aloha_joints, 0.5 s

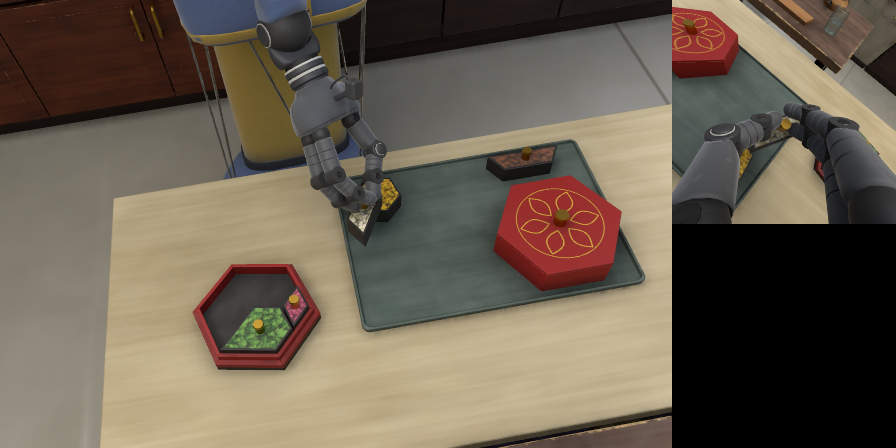R joints 123 15 -121 137 -60 -42 -101, 667 46 939, 71 24 -66, 51 -82 25, 4, tips 0 -14 177, 15 9 177, -15 16 179. Torso joints 573. Camera 1248 -73 1693, -58 7 -81, 22 97 -7
[2.139, 0.257, -2.119, 2.390, -1.042, -0.726, -1.757, 0.03, 0.000, -0.014, 0.177, 0.015, 0.009, 0.177, -0.015, 0.016, 0.179, 0.573]

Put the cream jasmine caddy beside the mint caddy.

[2.141, 0.500, -2.203, 2.390, -0.980, -0.755, -1.954, 0.00, 0.000, -0.011, 0.175, 0.015, 0.009, 0.177, -0.015, 0.010, 0.177, 0.573]
